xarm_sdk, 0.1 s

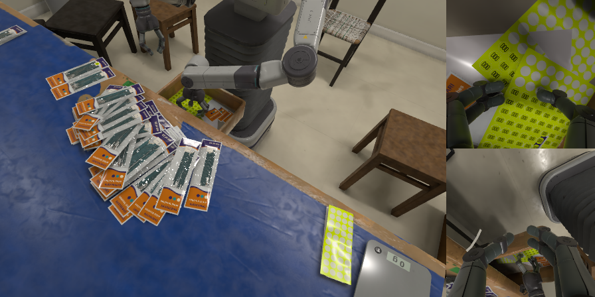R 371 -256 774, 11 26 -96, -93 38 0, 21, tips 0 -19 146, 12 18 147, -12 19 147. L 464 15 628, 16 -6 -99, 41 -91 12, 46, tips 0 32 130, 12 -31 130, -12 -31 130. Camera 1007 507 1474, -47 -27 -84, -57 82 5
right.set_servo_cartesian([370.8, -255.7, 774.0, -179.9, 16.2, -112.3])
right.set_gripper_position(139)
right.move_thumb(0.0, -19.4, 145.9)
right.move_index(11.5, 18.2, 146.8)
right.move_middle(-11.5, 18.6, 146.9)
left.set_servo_cartesian([464.4, 15.4, 627.7, 173.0, -6.8, 25.1])
left.set_gripper_position(311)
left.move_thumb(0.0, 32.1, 129.8)
left.move_index(11.5, -31.4, 130.3)
left.move_middle(-11.5, -30.9, 130.2)

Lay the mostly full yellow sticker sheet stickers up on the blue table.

right.set_servo_cartesian([370.8, -255.6, 774.0, -179.9, 16.2, -112.3])
right.set_gripper_position(141)
right.move_index(11.5, 18.1, 146.8)
right.move_middle(-11.5, 18.7, 146.8)
left.set_servo_cartesian([464.1, 14.6, 632.5, 173.0, -6.8, 25.1])
left.set_gripper_position(310)
left.move_thumb(0.0, 32.5, 129.5)
left.move_index(11.5, -30.9, 130.4)
left.move_middle(-11.5, -30.4, 130.1)
